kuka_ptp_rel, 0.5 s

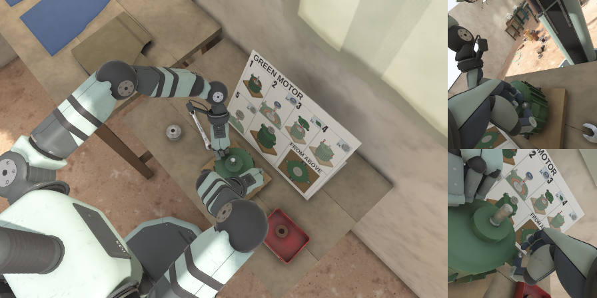R joints 113 2 39 112 50 33 22, 490 -79 118, 5 0 -100, 99 -11 5, 11, tips 14 23 90, 15 56 91, 6 36 62, -8 34 55. L joints 103 6 16 67 -30 -59 -101, 488 68 120, -5 -4 -100, 59 80 -7, 11, tips 15 -22 91, 15 -56 92, 5 -37 62, -8 -34 55. Torso joints 768. Base. Camera 318 -271 1136, 17 30 -94, 75 -66 -8

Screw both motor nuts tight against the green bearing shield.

R: PTP_REL {A1 3.33, A2 12.97, A3 -11.92, A4 1.68, A5 -41.08, A6 -4.68, A7 -57.66}
R: GRIP(11.2)
L: PTP_REL {A1 5.57, A2 5.31, A3 0.03, A4 14.81, A5 4.65, A6 20.80, A7 9.67}
L: GRIP(11.5)
